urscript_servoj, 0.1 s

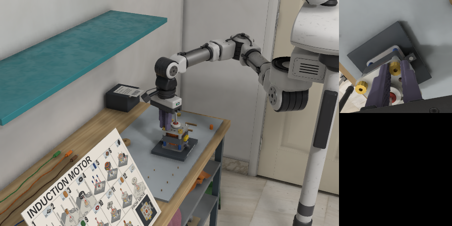R joints 56 96 -88 122 96 -88 -4, 650 40 937, 0 0 -100, 94 -34 0, 16. Torso joints 644. Base. Camera 102 1380 1733, 33 -83 -46, -92 -38 2
servoj([0.9705, 1.6819, -1.5325, 2.1229, 1.6823, -1.5416, -0.0693])
rq_move(218)
set_torso([0.644])
set_base([0.000, 0.000, 0.0000])

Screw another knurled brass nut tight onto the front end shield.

servoj([0.9702, 1.6998, -1.5469, 2.1205, 1.6938, -1.5147, 0.4245])
rq_move(239)
